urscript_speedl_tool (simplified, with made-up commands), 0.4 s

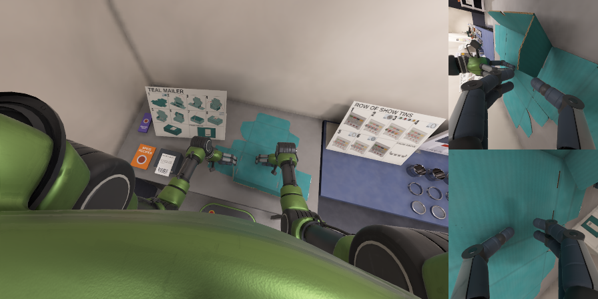R 207 972 328, -55 82 14, -80 -57 19, 31, tips 0 -23 144, 12 24 147, -12 24 147. L 44 917 308, 82 56 -13, -55 83 8, 27, tips 0 21 143, 12 -23 145, -12 -23 145. Base. Camera 1002, 0 92 39, 100 0 0

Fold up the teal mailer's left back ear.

right: speedl(in_tool([0.000, -0.001, 0.001, 0.00, 0.00, 0.00]), a=5)
right: rq_move(122)
right: set_thumb([0.000, 0.000, 0.000])
right: set_index([0.000, 0.000, 0.000])
right: set_middle([0.000, 0.000, 0.000])
left: speedl(in_tool([-0.213, 0.046, -0.001, -0.13, -0.11, -0.09]), a=5)
left: rq_move(176)
left: set_thumb([0.000, 0.018, 0.006])
left: set_index([0.000, -0.014, 0.004])
left: set_middle([0.000, -0.014, 0.004])
set_base([0.000, 0.000, 0.000])
